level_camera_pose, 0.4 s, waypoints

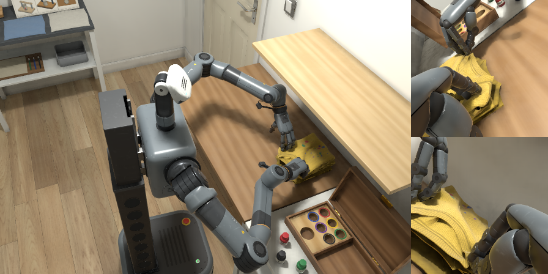R 432 1233 982, 38 88 27, 72 -47 51, 0, tips 14 39 122, 23 44 123, 6 51 126, -13 48 120. L 370 1227 1166, -2 100 3, -44 -4 90, 96, tips 17 13 122, 29 -103 124, 6 -108 124, -18 -107 121. Base. Camera 1300, 2 72 69, 100 -3 0
R608808496538588527572453551000t500500500i500500500m500500500r500500500 L592807542498600503456496590096t500500500i500500500m500500500r500500500 B500500500

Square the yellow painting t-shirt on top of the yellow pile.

R608809496538589526573454551000t505514495i499493497m500491495 L593807542i500497499m500500501r500501500
